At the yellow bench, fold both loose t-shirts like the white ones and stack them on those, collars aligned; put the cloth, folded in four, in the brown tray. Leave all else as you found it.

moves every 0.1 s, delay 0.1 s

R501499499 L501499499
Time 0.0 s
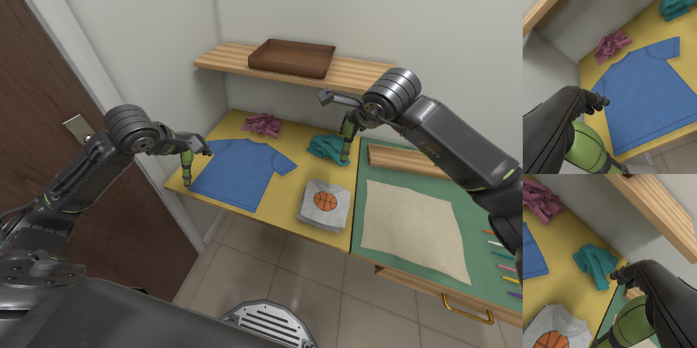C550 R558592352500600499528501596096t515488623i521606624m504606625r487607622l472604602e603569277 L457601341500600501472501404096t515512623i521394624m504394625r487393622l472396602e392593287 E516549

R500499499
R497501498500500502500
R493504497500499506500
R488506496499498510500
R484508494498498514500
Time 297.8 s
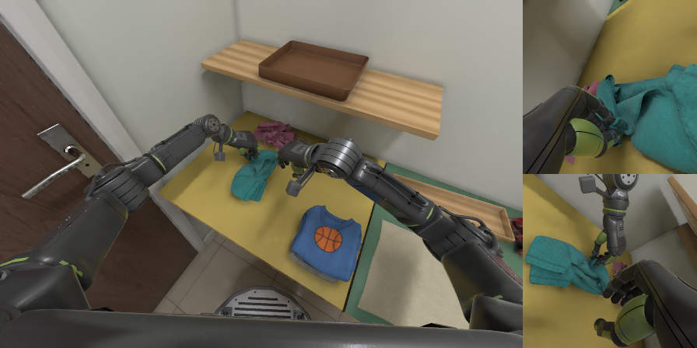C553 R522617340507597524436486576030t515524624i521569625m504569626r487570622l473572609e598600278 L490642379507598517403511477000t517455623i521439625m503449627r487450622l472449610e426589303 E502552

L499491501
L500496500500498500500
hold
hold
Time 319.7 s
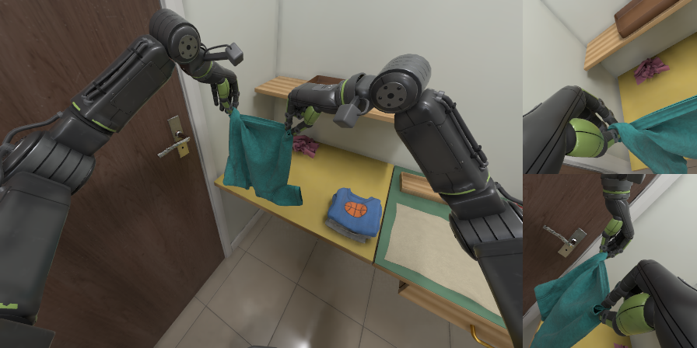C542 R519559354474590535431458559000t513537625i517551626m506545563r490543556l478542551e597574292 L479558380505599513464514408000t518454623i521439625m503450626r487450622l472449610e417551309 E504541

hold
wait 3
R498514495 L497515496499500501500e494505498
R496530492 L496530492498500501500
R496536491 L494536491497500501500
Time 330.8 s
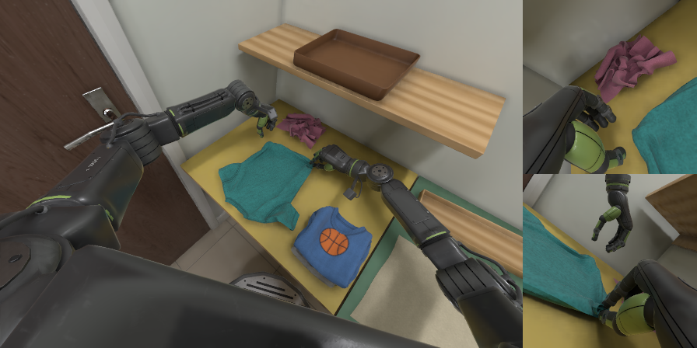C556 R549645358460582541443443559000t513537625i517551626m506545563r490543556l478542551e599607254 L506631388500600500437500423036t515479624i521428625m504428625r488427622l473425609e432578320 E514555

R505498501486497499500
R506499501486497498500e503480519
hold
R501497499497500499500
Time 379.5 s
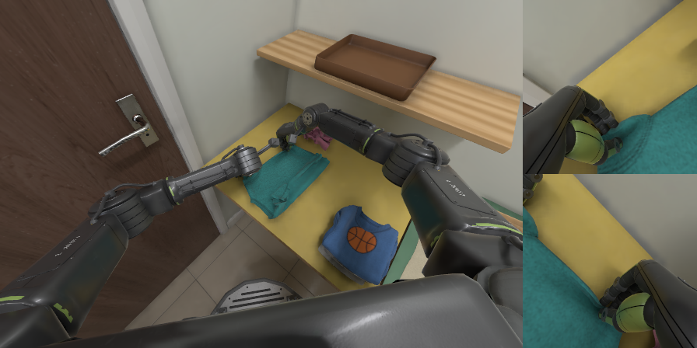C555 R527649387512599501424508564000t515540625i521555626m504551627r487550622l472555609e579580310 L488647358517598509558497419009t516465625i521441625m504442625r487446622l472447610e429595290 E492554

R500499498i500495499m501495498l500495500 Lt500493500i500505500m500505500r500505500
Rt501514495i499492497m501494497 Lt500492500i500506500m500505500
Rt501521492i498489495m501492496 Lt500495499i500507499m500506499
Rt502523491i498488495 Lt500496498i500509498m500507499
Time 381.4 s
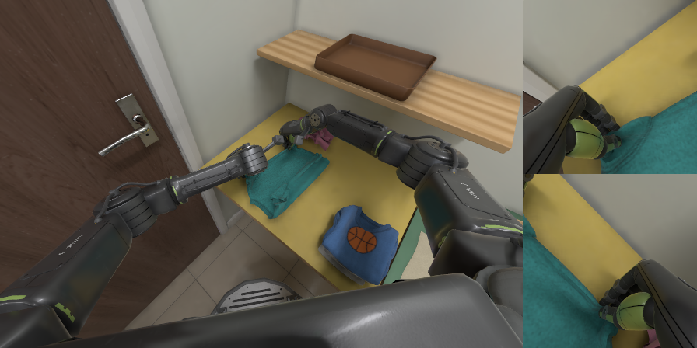C555 R528645386505600507423500564000t515541625i521554626m504550627r487547622l472549609e586580307 L490643355516598511564498423002t514462626i521446626m503446626r487452622l472451610e432595291 E492554

R500494498502500503500 L502493497
R499497499501500501500 L501497499500499500500
hold
hold
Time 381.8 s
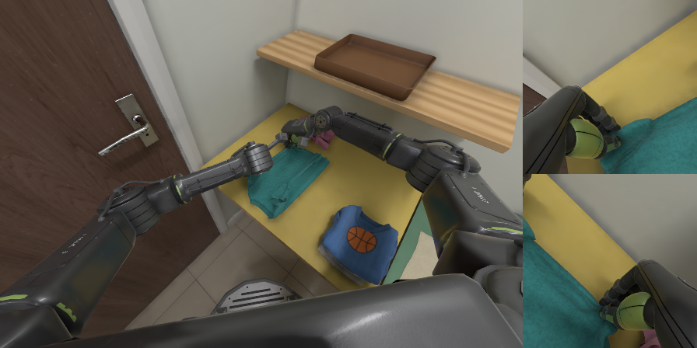C555 R529643385500599511423493563000t515541625i521554626m504550627r487547622l472549609e590580305 L491640355514598513567500426002t514463626i521446627m504446626r487452622l472451610e433595291 E492554

R500499498
L499499498
R502497496501501501500 L503497495501499499500
R504495494502501503500 L508494491501498499500
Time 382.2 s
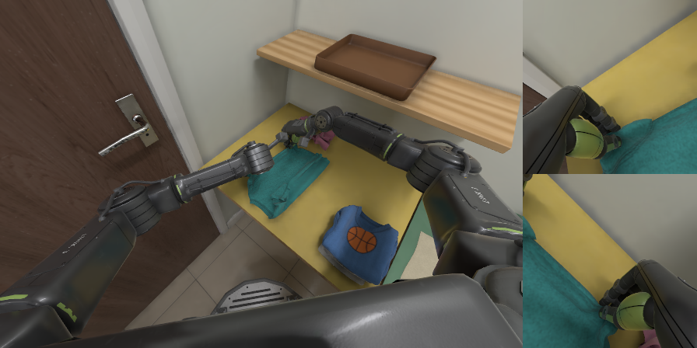C555 R529643385500599511423493563000t515541625i521554626m504550627r487547622l472549609e590580305 L491640354514598513567500426002t514463626i521446627m504446626r487452622l472451610e434594291 E492554

R506494494503500504500 L510493489501498498500
R506494494503500504500 L510494489502498498500
R505496493503501503500 L511496488503497499500
R505498492 L512498487503497499500e509502500
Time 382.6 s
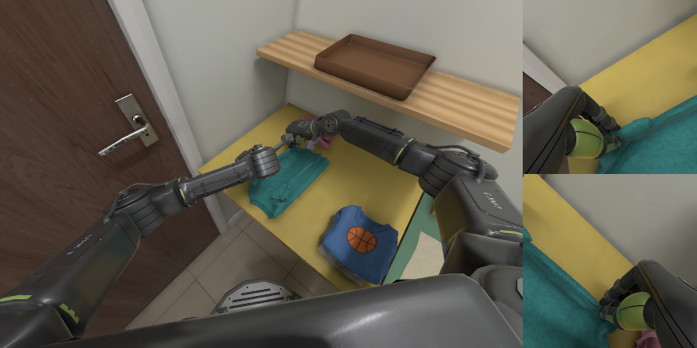C555 R531641383495599516424486564000t515541625i521554626m504550627r487547622l472549609e595581302 L496638350516597516570500428002t514463626i521446627m504446626r487452622l472451610e435596291 E492554

R506499493501501501500 L512499488504497499500
R507500493502501502500 L511499488504498499500
R505501494 L510501489503499500500
R504501495501500501500 L508503491502499500500
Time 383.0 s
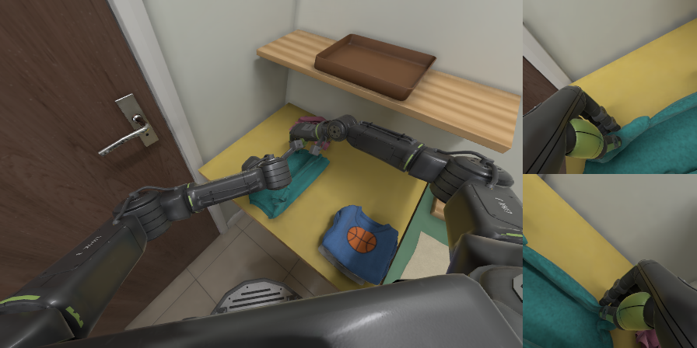C555 R534641380493598518426482564000t515541625i521554626m504550627r487547622l472549609e599581298 L501638345517596522573503431002t514463626i521446627m504446626r487452622l472451610e439597290 E492554

R503502495501500501500 L507504492502499500500
R503503495501500501500 L507504492502500500500
R504502495501500501500 L507504492502500500500e506500500
R503501495501500501500 L507503492502499500500e505498501
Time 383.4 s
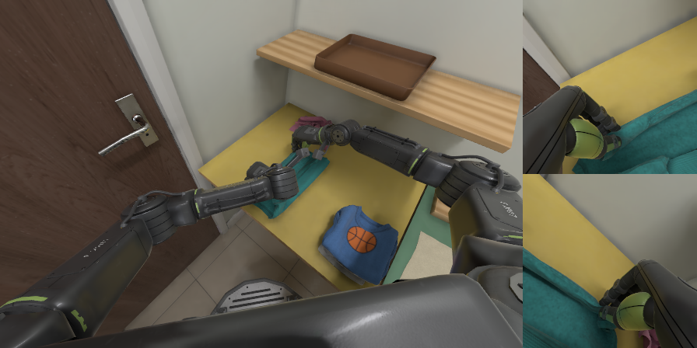C555 R536643379491598519426480564000t515541625i521554626m504550627r487547622l472549609e602582296 L505640342516595525573506432002t514463626i521446627m504446626r487452622l472451610e442599289 E492554

R501500497 L504501495e503499501
R500500498 L501500497501500500500e501500500
L499499499
hold
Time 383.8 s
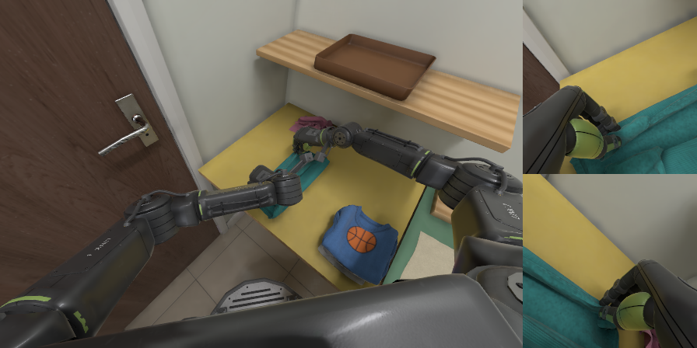C555 R537644378490597520426479564000t515541625i521554626m504550627r487547622l472549609e603582295 L506641341516595527573507432002t514463626i521446627m504446626r487452622l472451610e443599289 E492554

hold
R500501498499500499500 L500502498498500500500
R500503498498500497500 L501505498497501500500
R500504498497500496500 L501506498497501499500e502498502
R500503498497501497500 L501505498497501499500e501496503
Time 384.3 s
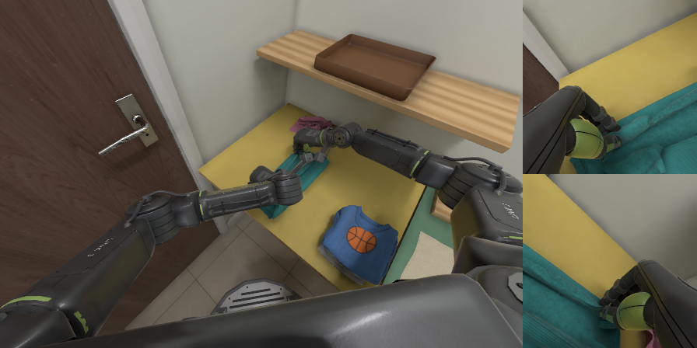C555 R537645378492598518426482564000t515541625i521554626m504550627r487547622l472549609e602582296 L506642341516595525573506432002t514463626i521446627m504446626r487452622l472451610e444599289 E492554

R500502499 L500502498
R500500499500500499500
hold
R499498499
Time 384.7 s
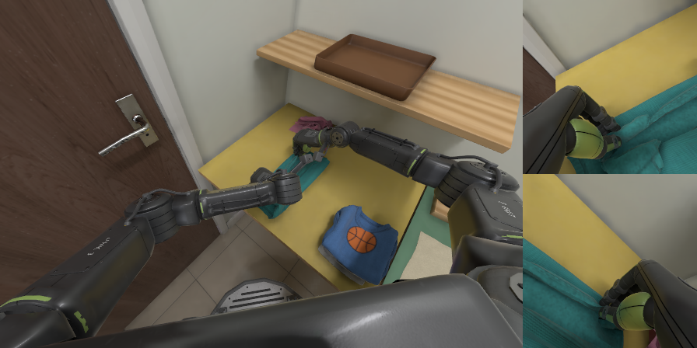C555 R538646377495599516425486565000t515541625i521554626m504550627r487547622l472549609e601582296 L507644340517596522572503431002t514463626i521446627m504446626r487452622l472451610e444599290 E492554

R499498499 Ll500499500
R500498498499500499500t501512495i500494497m501498497r500505501l499505501 L500499499t501492497i500502498m500500498r500495500l499495500
R501498498498500497500t500496498i501509500m500509498r500513501l499510501 L501499498499500499500t501504499i500492500m500491499r500487500l499485501
R501498498498501497500t500485499i500508498m500517499r499520500l500519500 L502499497t501512499i500486499m500487499r499479500l499477501
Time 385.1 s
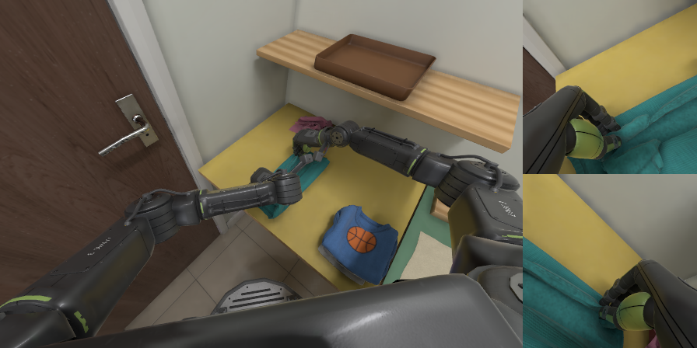C555 R538646377497599515425488565000t515542625i521554626m504551626r487549622l471552609e601582296 L507644340517596522573503431003t514463625i521445627m504445626r487450622l472449610e444599290 E492554

R501499497498501497500t500482499i500513499r500516499l501518500 L502498497499500499500t501514499i500486499m501487499r500483500l501483500
R501499497498500497500t500486501i500510500m500512500l501511499 L501498497499501499500m500492500l502492499e500497502
R500498497499500497500m500505500r501504500l501505500 L501499497499501498500r501496500l501497499e498495504
R501498497498500497500t500499501m500502500 L501499497499500498500t500501500i500499500e499494505
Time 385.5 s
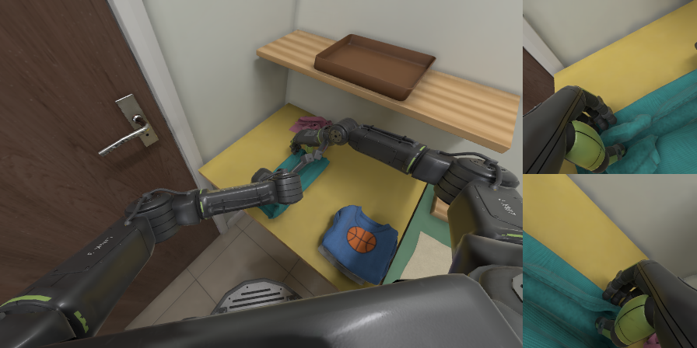C555 R539646376501599512425493566028t515525624i521568625m504568625r487567621l472570609e601581297 L508644339519596520572500431030t515475624i521431625m504431625r487431622l472430610e444598290 E492554

R501498497498500497500t500501500 L502498497499500499500e500494504
R501498498498500497500 L502498497499501499500
R500498497498501497500 L501499497499501499500
R500499498 L500499498499500499500
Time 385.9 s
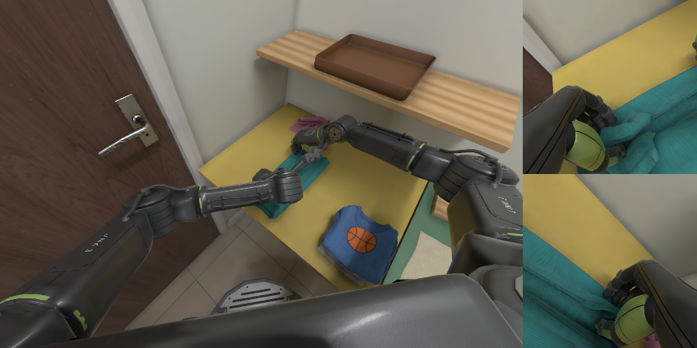C555 R540646376506599508425499567028t515525625i521569626m504569625r488568622l472571610e600580298 L509644338521596518571498430030t515476624i521430625m504431625r488430622l472428610e443596291 E492554

R499499499500500499500
hold
hold
R500494498502500501500 L500495498
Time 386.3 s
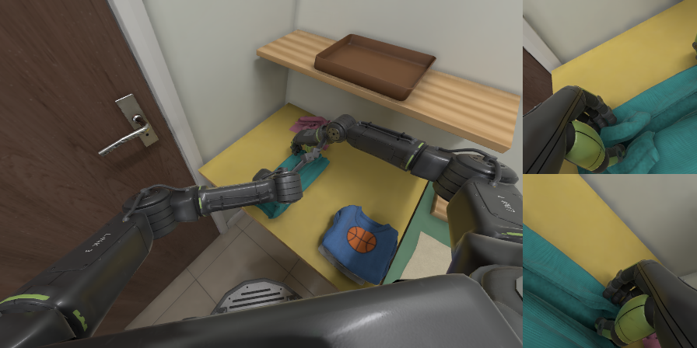C555 R540646375507599508426500567028t515526624i521569626m504569625r488568622l472571610e600579299 L510643338521596518572497430030t515476624i521430625m504431625r488430622l472428610e443596291 E492554

R501491496503499502500 L501491498
R503490496504499503500 L501489498
R502490496504499503500 L500489498
R501491496504500502500 L500489499e500492505
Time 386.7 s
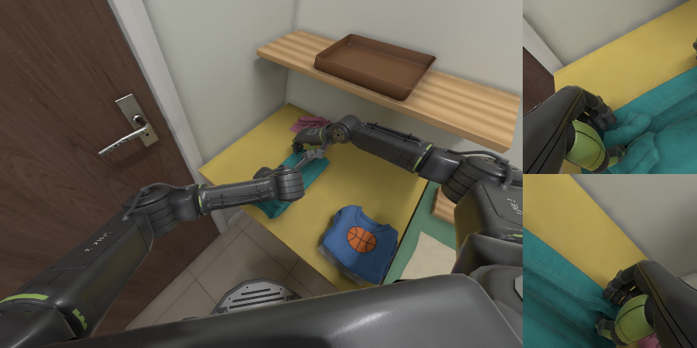C555 R541643375504599513425494566028t515526624i521569626m504569625r488568622l472571610e603579297 L510640337521596518572497430030t515476624i521430625m504431625r488430622l472428610e444596292 E492554

R500491497505500502500 L500489499e499489507
R500491497505499502500 L499489499e499489506
R500491497504499502500 L499490499e499490505
L499493499
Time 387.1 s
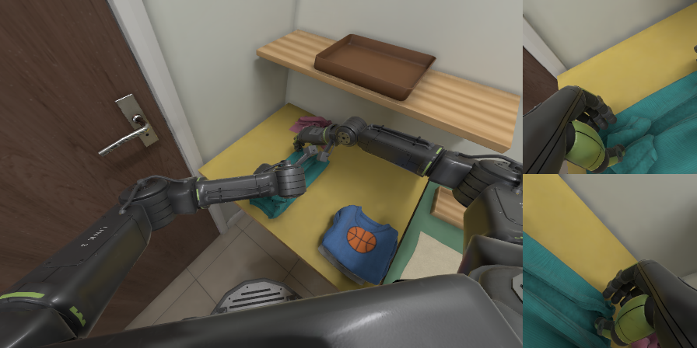C555 R541639374501598520425488565028t515526624i521569626m504569625r488568622l472571610e606578294 L510636337522596518572497430030t515476624i521430625m504431625r488430622l472428610e443592294 E492554

R499498498501500500500 L499497499
hold
hold
R501499499t500494500i500505500m500505500r500506500l500505500 L498497499500505500500
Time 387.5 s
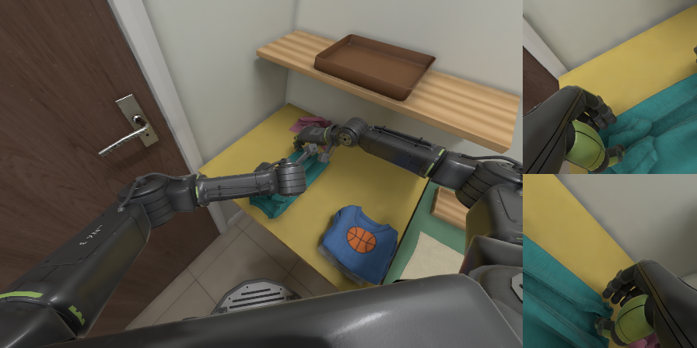C555 R541639374500598521425486564028t515526624i521569626m504569625r488568622l472571610e607578293 L510635337521596518572497430030t515476624i521430625m504431625r488430622l472428610e443590295 E492554

R503499499t500482500i500517500m500515500r500518500l500517500 L497496499500510501500
R504499498t500481500i500519500m500515500r500518500 L496495499500512501500
R504498498m500514500l501511499 L496495499501512501500
R503498498r500506499l500505499 L496495500501512501500
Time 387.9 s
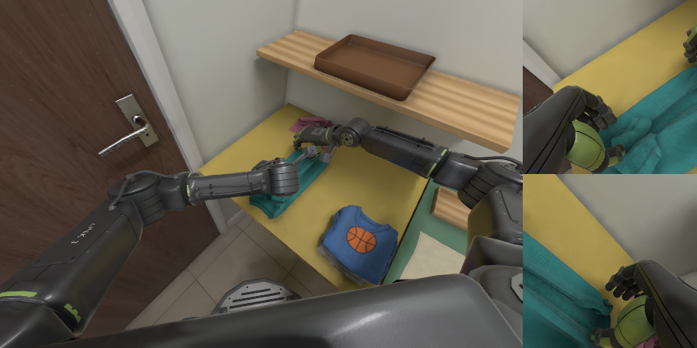C555 R543639373500598521425486564060t515509625i521585626m504583626r488585622l472588610e608578292 L509634337522596515561498421030t515476624i521430625m504431625r488430622l472428610e439589295 E492554

R504498498 L496495500500512501500
R504499499t500499500 L496495499500511501500
R504498499 L496495499500511501500e488491503
R503498498 L496495500500511501500
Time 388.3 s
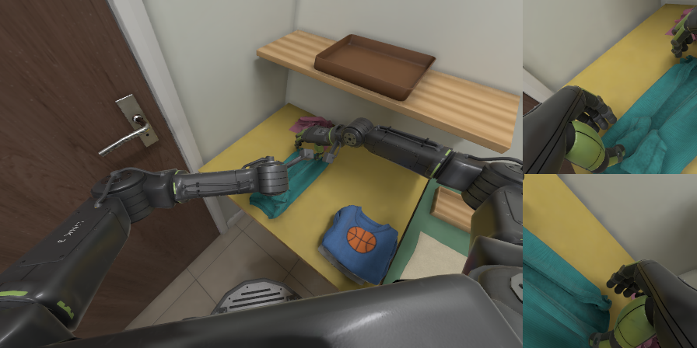C555 R545639373500598521425486564068t515505624i521588626m504588626r488589621l472589609e609577291 L508632337523597511546499411030t515476624i521430625m504431625r488430622l472428610e433587296 E492554

R503498498 L496495500501512501500
R502500499499500499500 L495496499500513501500
R502503500497501499500 L494497499500515501500
R501504500497501499500e497497504 L493497500500515501500
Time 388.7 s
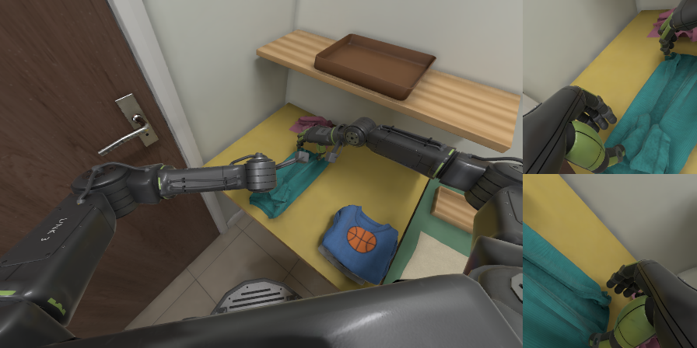C555 R546639373501598520425487565068t515505625i521588626m504588626r488589621l472589609e610577291 L506630337522597507528500404030t515476624i521430625m504431625r488430622l472428610e427583296 E492554

R501504499497500499500 L493497499500515500500
R502503500497500499500 L494497499500515500500
R501504499497500499500 L494498499500515501500
R502503500497500499500 L494497499500515501500e485490498
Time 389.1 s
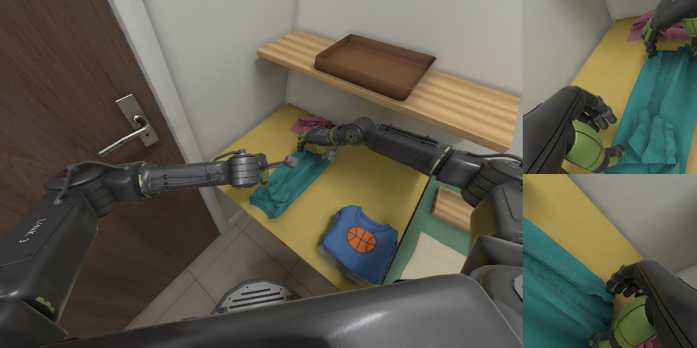C555 R547641373502599515425492566068t515505625i521588626m504588626r488589621l472589609e609576292 L504630337522598501505500400030t515476624i521430625m504431625r488430622l472428610e419580295 E492554

R502503500497501499500 L493497499500515501500e485489498
R500503499497501499500 L494498499500514501500e489492498
R499503499498500499500 L496499499500512501500e492493499
R499502499498500498500 L497499500501511501500e495493500
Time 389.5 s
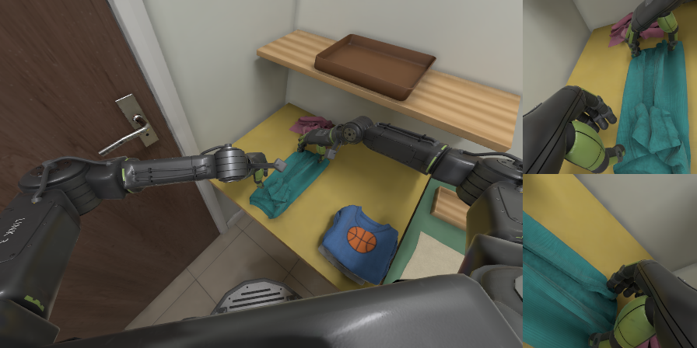C555 R548643373503599510425496566068t515505625i521588626m504588626r488589621l472589609e607577294 L501629337520598496483500402030t515476624i521430625m504431625r488430622l472428610e413576294 E492554

R500502499 L497499499501511501500
R499502500498500499500 L497499499500511501500
R499502500498500499500 L497498500500510501500
R499500499 L498498500501506501500
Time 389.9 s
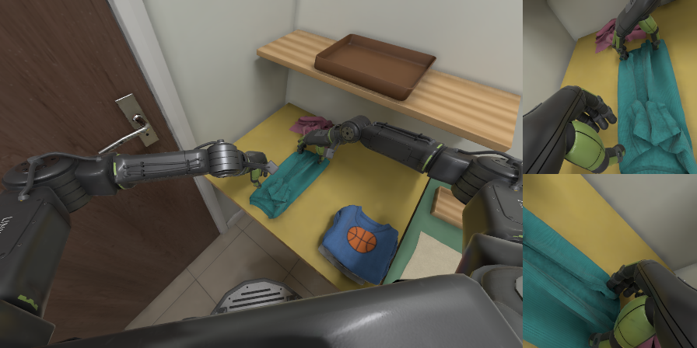C555 R548645373505600507425499567068t515505625i521588626m504588626r488589621l472589609e606577295 L500629337517598494466500406030t515476624i521430625m504431625r488430622l472428610e410573294 E492554

L499499499
hold
hold
R498499500t500506500i500495500m500494500r500493500l500496500
